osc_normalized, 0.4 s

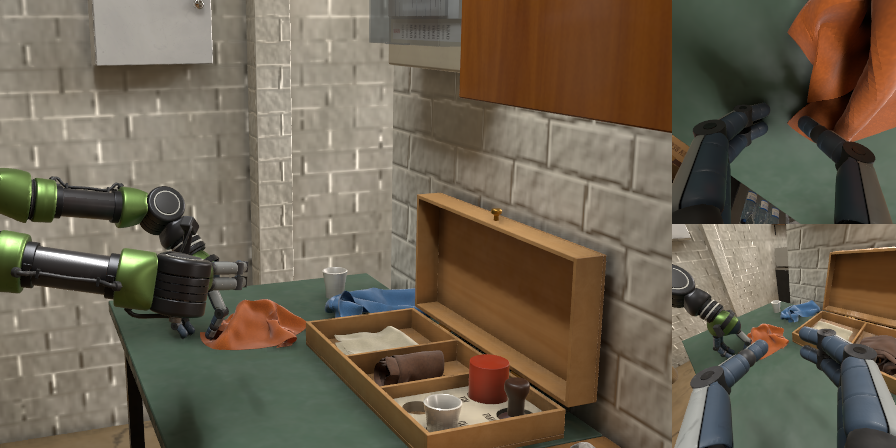R 401 -68 206, 69 70 -21, 71 -70 0, 34, tips 0 -26 145, 12 25 147, -12 25 146. L 412 198 17, 0 1 -100, 73 -68 -1, 31, tips 0 24 145, 12 -24 147, -12 -25 146. Base. Camera 101 -1365 586, 34 91 -23, 94 -35 0

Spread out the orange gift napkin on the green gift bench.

[-0.003, 0.001, 0.001, 0.000, 0.000, 0.000, 0.46, 0.000, 0.000, 0.000, 0.000, 0.000, 0.000, 0.000, 0.000, 0.000, 0.021, -0.020, -0.006, -0.038, -0.041, 0.002, 0.73, 0.000, -0.036, -0.001, 0.000, 0.028, 0.000, 0.000, 0.035, 0.000, 0.000, 0.000, 0.000]
